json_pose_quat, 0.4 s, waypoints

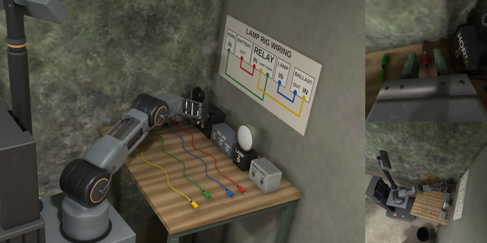R 651 365 45, 13 85 -51, 99 -15 0, 36. Base. Camera -417 -1026 951, 55 69 -47, 81 -57 10
{"arm": {"position": [0.651, 0.365, 0.045], "rotation": [0.324, -0.657, -0.567, -0.376], "gripper": 0.036}, "base": [0.000, 0.000, 0.000]}

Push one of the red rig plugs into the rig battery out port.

{"arm": {"position": [0.645, 0.372, 0.027], "rotation": [0.325, -0.656, -0.569, -0.375], "gripper": 0.028}}
